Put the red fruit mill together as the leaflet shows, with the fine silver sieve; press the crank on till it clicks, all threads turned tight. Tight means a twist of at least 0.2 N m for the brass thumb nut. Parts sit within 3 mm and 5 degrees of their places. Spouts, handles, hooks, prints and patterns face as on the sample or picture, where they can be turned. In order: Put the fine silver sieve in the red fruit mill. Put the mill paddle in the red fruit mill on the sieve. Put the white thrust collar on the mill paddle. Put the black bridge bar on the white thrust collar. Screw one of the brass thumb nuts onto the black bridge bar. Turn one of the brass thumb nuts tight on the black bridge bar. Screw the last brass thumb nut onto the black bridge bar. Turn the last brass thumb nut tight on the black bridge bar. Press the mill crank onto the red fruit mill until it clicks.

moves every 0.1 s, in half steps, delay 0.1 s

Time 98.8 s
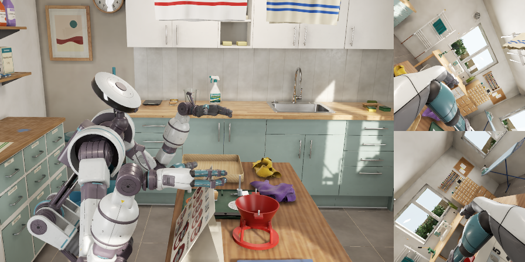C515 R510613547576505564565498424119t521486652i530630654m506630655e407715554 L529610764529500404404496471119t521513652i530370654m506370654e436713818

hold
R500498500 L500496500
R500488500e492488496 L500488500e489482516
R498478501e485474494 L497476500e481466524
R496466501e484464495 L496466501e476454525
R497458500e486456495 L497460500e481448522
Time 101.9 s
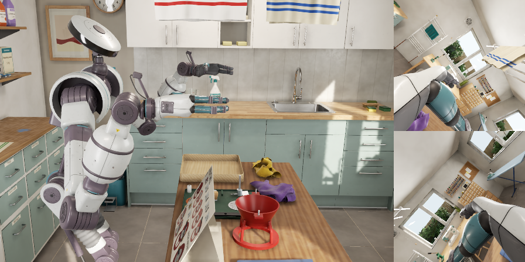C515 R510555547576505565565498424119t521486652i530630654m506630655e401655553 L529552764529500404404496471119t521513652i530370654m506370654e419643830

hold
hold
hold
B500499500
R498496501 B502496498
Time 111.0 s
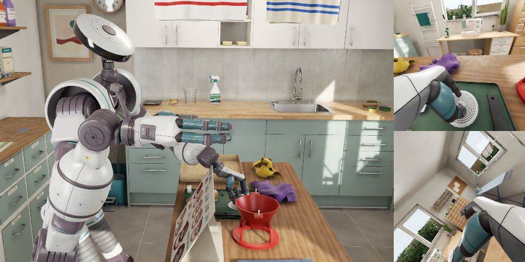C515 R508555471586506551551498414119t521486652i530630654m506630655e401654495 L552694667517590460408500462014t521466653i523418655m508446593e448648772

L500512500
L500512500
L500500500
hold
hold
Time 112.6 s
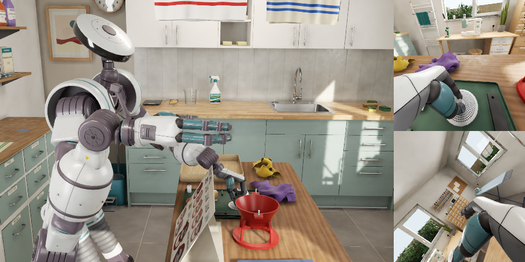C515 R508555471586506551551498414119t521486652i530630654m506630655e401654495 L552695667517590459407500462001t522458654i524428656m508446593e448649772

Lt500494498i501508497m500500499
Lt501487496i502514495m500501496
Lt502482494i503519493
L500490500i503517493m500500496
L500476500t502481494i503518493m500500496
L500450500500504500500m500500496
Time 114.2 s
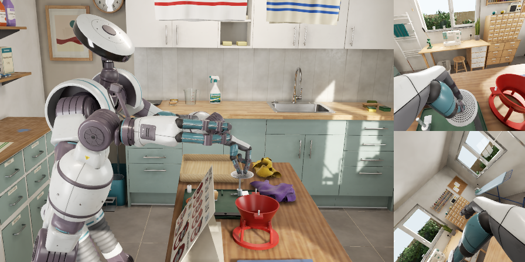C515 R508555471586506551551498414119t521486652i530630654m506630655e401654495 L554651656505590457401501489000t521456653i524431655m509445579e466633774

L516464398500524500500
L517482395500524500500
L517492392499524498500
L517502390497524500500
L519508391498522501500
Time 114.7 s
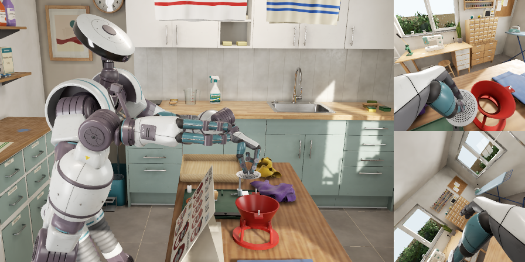C515 R508555471586506551551498414119t521486652i530630654m506630655e401654495 L557643630496590457401501510000t521456653i524431655m509445579e485637754

L518518394500522500500e547512420
L516530398499522498500e539512426
L513552410499520498500e522518436
L510570427499520498500
L508580457499518498500
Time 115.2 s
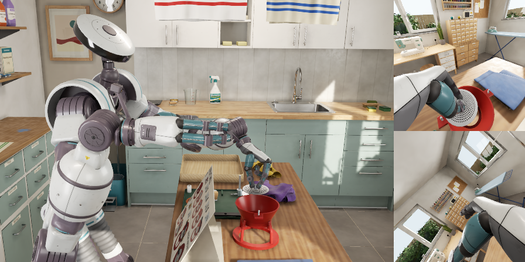C515 R508555471586506551551498414119t521486652i530630654m506630655e401654495 L561649603487590459405500530000t521456653i524431655m509445579e497640734

L504582482497516500500
L502566499497514500500
L501542502499510498500
L501522502
hold
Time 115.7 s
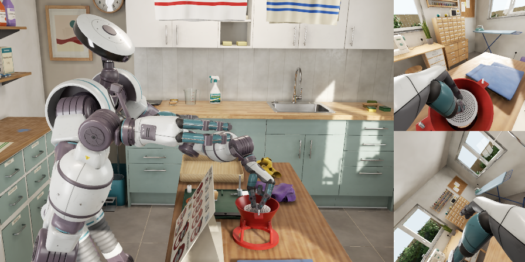C515 R508555471586506551551498414119t521486652i530630654m506630655e401654495 L562666598482590461410501543000t521456653i524431655m509445579e494645730

hold
hold
hold
L498502501502500503500
L499506498503500508500
L499508498
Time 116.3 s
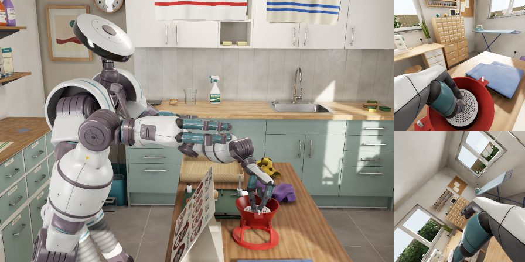C515 R508555471586506551551498414119t521486652i530630654m506630655e401654495 L562668598482590461410501543000t521456653i524431655m509445579e494646730

L500510500t505482494i503517494m500499499
L500512500
L500510500
L499510498
L500508500
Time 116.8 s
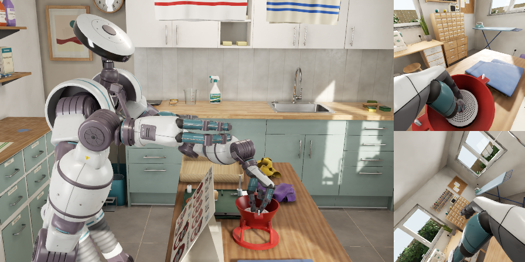C515 R508555471586506551551498414119t521486652i530630654m506630655e401654495 L562670597479590462410498543000t522456653i525430655m509444578e494646729

L500510500
L500510500
L500510500
L500510500
L500510500
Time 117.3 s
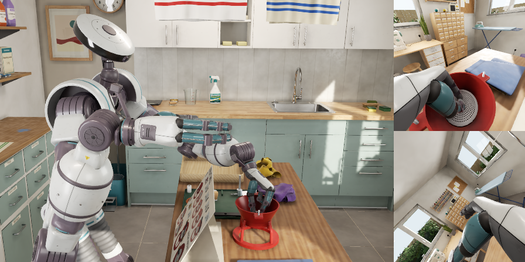C515 R508555471586506551551498414119t521486652i530630654m506630655e401654495 L562673597480590462410498543000t522456653i525430655m509444578e493647729

L500510500e502496503
L500510500e502496503
L501508502e498500501
L498506501
hold
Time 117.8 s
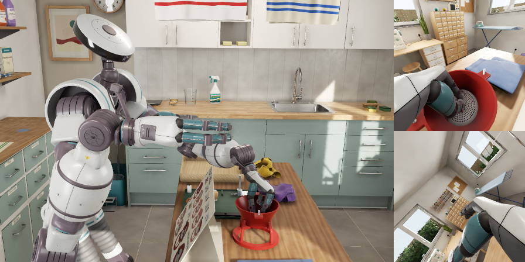C515 R508555471586506551551498414119t521486652i530630654m506630655e401654495 L562676597479590462410498543000t522456653i525430655m509444578e493647729

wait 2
Lt503486496i502514495
L500498500t501495499i501505499
L500496500t500501500i500499500
L500494500
L500484500i500499500
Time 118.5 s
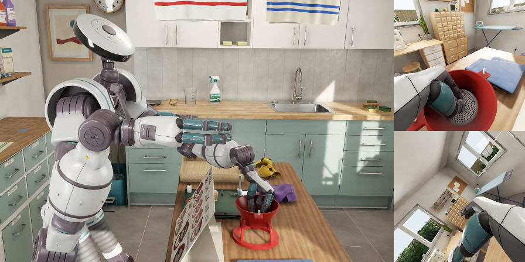C515 R508555471586506551551498414119t521486652i530630654m506630655e401654495 L562676597480590462410498543000t521457653i525429656m509444578e493647729

L500468500t501500500
L501444502500492500500t501503500i500497500
L501422504498484501500t500506500i499493499m500500502
L496404515498474501500t500508500i499491499m500502509
L491400532497468500500t500505500m500501506e509480518
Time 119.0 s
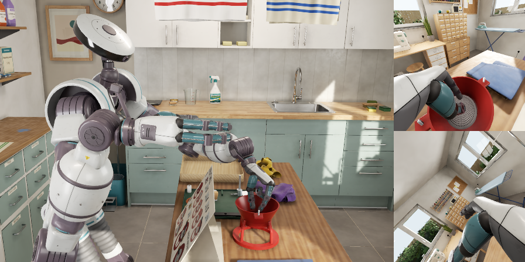C515 R508555471586506551551498414119t521486652i530630654m506630655e401654495 L562665598481590460408498538005t522460653i524426655m509444579e495645729

L486414561496464501500t500502500i499497500m500501509
L485434586496462501500m500500506
L482460606496458501500m500500506
L479482613496458501500
L477502617496456501500m500500502e439504578
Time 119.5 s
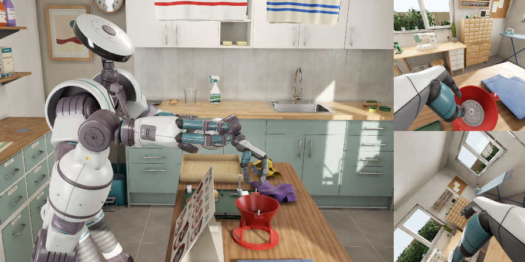C515 R508555471586506551551498414119t521486652i530630654m506630655e401654495 L560646611494588453401499511012t522465653i523419655m509446590e491643740

L478512614497456500500e435502576
L478520614497454500500e431504572
L478526614497454500500e429506566
L478530614497454500500e428504561
L478528611499454498500e428500557
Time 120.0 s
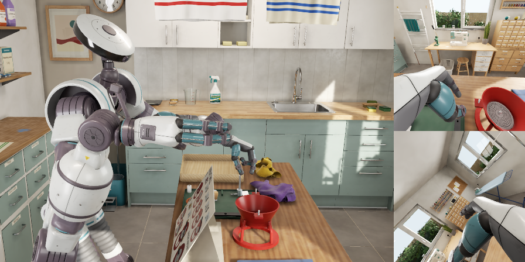C515 R508555471586506551551498414119t521486652i530630654m506630655e401655495 L555648643515585450405498468012t522465653i523419655m509446592e473644759

L478528611498454497500e430496553
L478530611498454497500e432494549
L477534610499454498500e435494546
L479530608499456498500e437488542
L479534608499458498500e438484541
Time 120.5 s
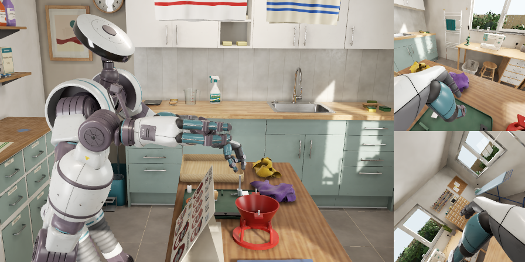C515 R508555471586506551551498414119t521486652i530630654m506630655e401654495 L550654672536583458426498433012t522465653i523419655m509446592e455643773

L480538607500458497500e442484539
L483542595500460497500
L486544578502464499500
L490544547502472499500
L496538521502478499500
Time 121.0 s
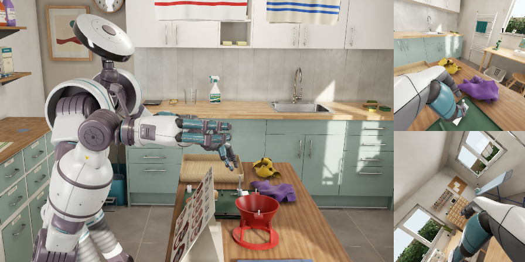C515 R508555471586506551551498414119t521486652i530630654m506630655e401654495 L546662695550581470450498413012t522465653i523419655m509446592e441640781

L498526504
L500512500501494502500
L500502500
hold
hold
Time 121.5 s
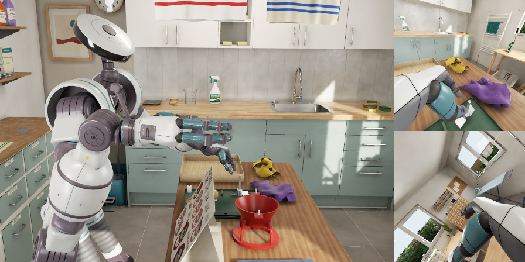C515 R508555471586506551551498414119t521486652i530630654m506630655e401654495 L545668700554581477462498407012t522465653i523419655m509446592e439644779

hold
L513510498
L524522495e512508489
L536534491502500499500e516514481
L538538491e516518478
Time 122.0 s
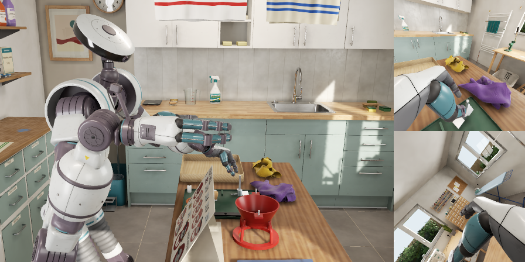C515 R508555471586506551551498414119t521486652i530630654m506630655e401654495 L548670699553581477462498407012t522465653i523419655m509446592e441646777

L531530492
L517520492
L508506497
L502502499
hold
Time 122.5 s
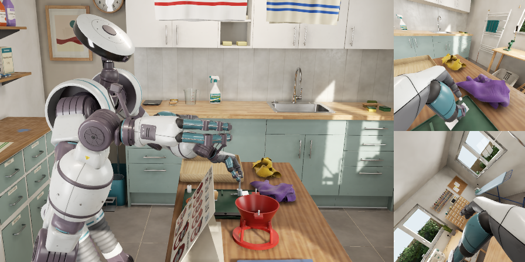C515 R508555471586506551551498414119t521486652i530630654m506630655e401654495 L554677698554581477462499407012t522465653i523419655m509446592e443649773

hold
L500502500500502500500t500498500i500501500
L500502500500504500500t500495500i501505500
L500502500500500500500t500495500
L500502500500494500500t500495500i501505500
Lt500495500i500505500
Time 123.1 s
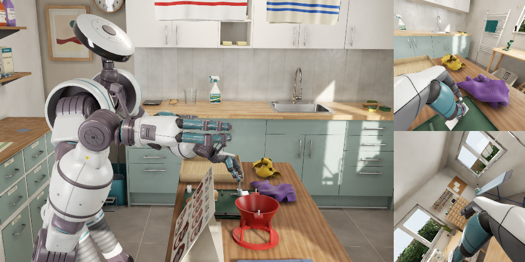C515 R508555471586506551551498414119t521486652i530630654m506630655e401654495 L554677698554581477462499408005t522461653i524424655m509446592e443649774

L500502500500500500500t500496500i500504500
L500500500500504500500t499495500i500505500
Lt499495500i500505500
Lt500499500i500501500
L500502500t501495498i501505498m500500499
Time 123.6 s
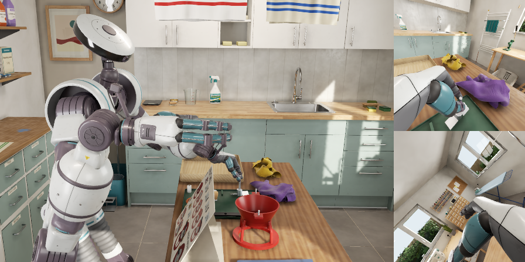C515 R508555471586506551551498414119t521486652i530630654m506630655e401654495 L554677697554581477462499408000t521456654i524429656m509446592e443649773

Lt501489496i502510496m500500496
Lt501486495i502514495
L500494500m500500496
L500482500m500500496
L502460499500504500500t502487496m500500496
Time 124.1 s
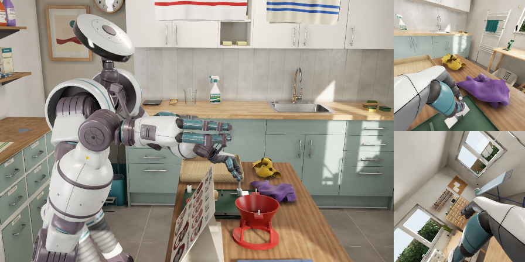C515 R508555471586506551551498414119t521486652i530630654m506630655e401654495 L554677697554581477462499408000t521454653i524429655m509446588e443649773

L500434497500510500500m500500496e517468520
L502414483500520500500e524458525
L505404464500528500500m500500496e532460519
L507408440500534500500e541472504
L507416422500538500500e547482492
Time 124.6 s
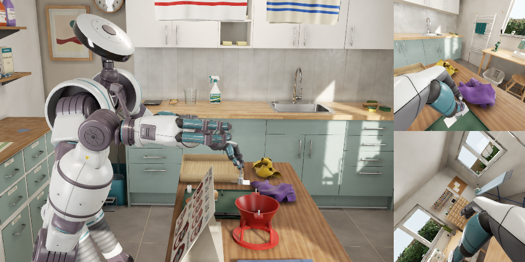C515 R508555471586506551551498414119t521486652i530630654m506630655e401654495 L555658692550581469448500415000t521454653i524429655m509446582e448643777

L509428411500542500500t503487496m500499498e552490483
L511436404499542498500e555494476
L511442402499544498500e556496471
L512446396497546500500e556494465
L512452396498548501500e560494463
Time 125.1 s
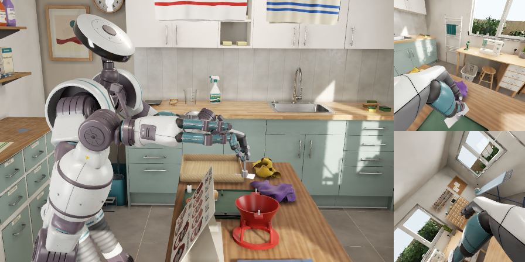C515 R508555471586506551551498414119t521486652i530630654m506630655e401654495 L556640668536581454421501439000t521454653i524429655m509445579e462640771

L513454393499548498500e562494459
L514456392499548498500e562494453
L514454392497548500500e564492449
L513456390497548500500e566488445
L513462390497548500500
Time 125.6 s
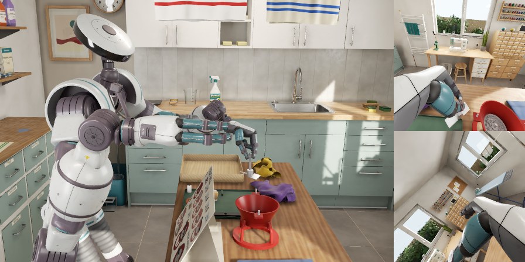C515 R508555471586506551551498414119t521486652i530630654m506630655e401654495 L559629640514582444403501476000t521454653i524429655m509445579e479638760

L515464386497548500500
L514474385497546500500
L514492385499546498500
L515514386499544498500
L514546402498542501500
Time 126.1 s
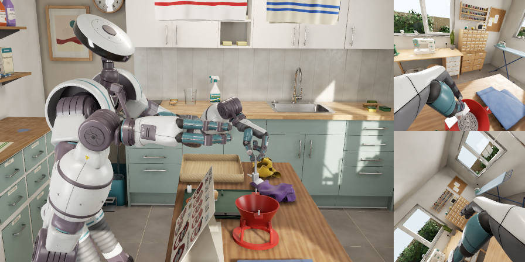C515 R508555471586506551551498414119t521486652i530630654m506630655e401654495 L561623611491582443402502518000t521454653i524430655m509445579e495636742

L509580428498542501500e508518461
L507598460497540500500e491522484
L505600484497536500500e485524496
L505584496497530500500
L502564499497524500500
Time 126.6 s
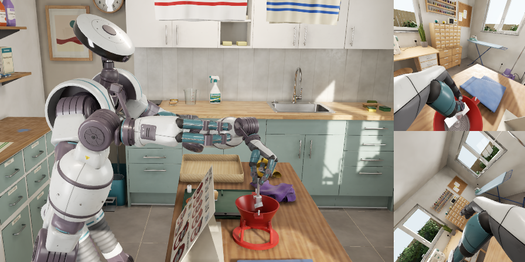C515 R508555471586506551551498414119t521486652i530630654m506630655e401654495 L562643598472582450414501550000t521454653i524430655m509445579e498639732

L503532498499516498500
hold
hold
hold
Lt504487496m500499499
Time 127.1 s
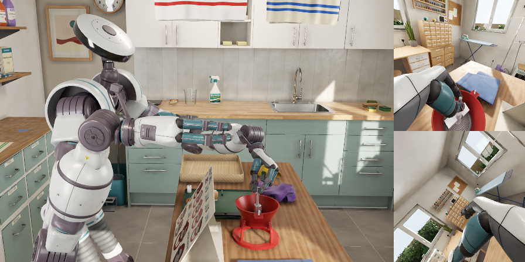C515 R508555471586506551551498414119t521486652i530630654m506630655e401654495 L562649598468582452419502559000t521454653i524429655m509445579e497641731

L498500501500496500500
L498502501501494502500
L498502501502492503500
L498502501501490504500
L498504501502490503500
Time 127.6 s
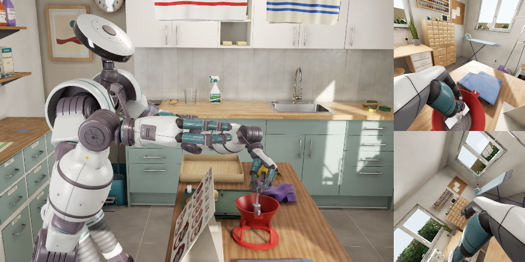C515 R508555471586506551551498414119t521486652i530630654m506630655e401654495 L562650598469582452416501555000t522454653i524430655m509444579e497641732

L498504501502490503500
L498504501501492502500
L497508500
L500510500
L502508499
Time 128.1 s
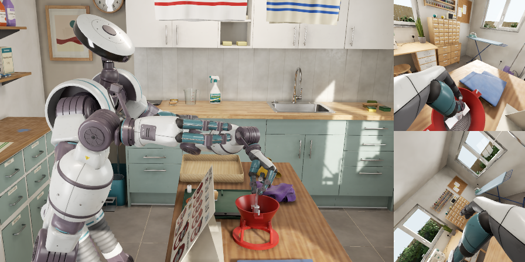C515 R508555471586506551551498414119t521486652i530630654m506630655e401654495 L562651598470582450413499549000t522454653i524430655m509444579e496642732

L500510500
L500510500
L500510500
L500510500
L498512501
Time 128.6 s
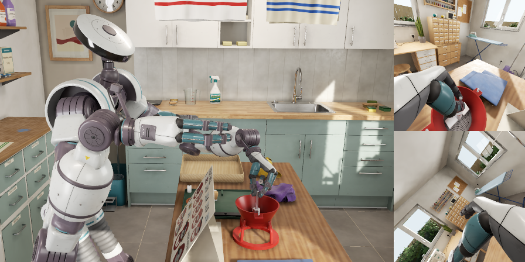C515 R508555471586506551551498414119t521486652i530630654m506630655e401654495 L562654598470582450413499549000t522454653i524430655m509444579e495643732

L498512501
L500510500
L500510500
L500508500
hold
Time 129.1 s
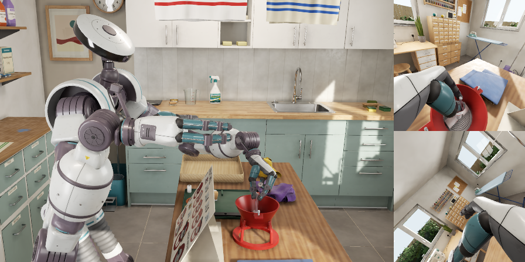C515 R508555471586506551551498414119t521486652i530630654m506630655e401654495 L562657598470582450413499549000t522454653i524430655m509444579e494645732

hold
Lt501493498i501507498
L500500500t499500500i500501500
L500498500t500501500i500499500
L500494500
L500484500t501501500i500499500
L500468500
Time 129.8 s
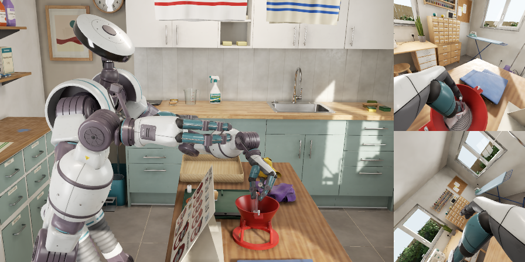C515 R508555471586506551551498414119t521486652i530630654m506630655e401654495 L562657598470582450413498549000t522456653i524428655m509444579e494645732

L498444504500498500500t500505500i499495500m500500501
L490426513500494500500t500508500i499491500m500499504
L474430542500492500500t499511500i498489500m500501506e496472545
L454450572500490500500t500510500i499491500m500502509
L442482593500486500500t499506500m500501505
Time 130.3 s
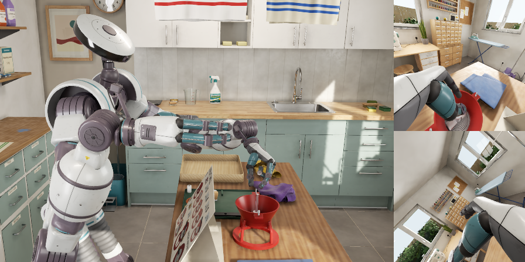C515 R508555471586506551551498414119t521486652i530630654m506630655e401654495 L560643601472582449411499546012t522464653i523419655m509443582e496640735

L436508598500486500500t500503500
L437526597500486500500m500500503
L439532596500486500500m500500503
L439538596501484502500
L441542594501484502500m500500502
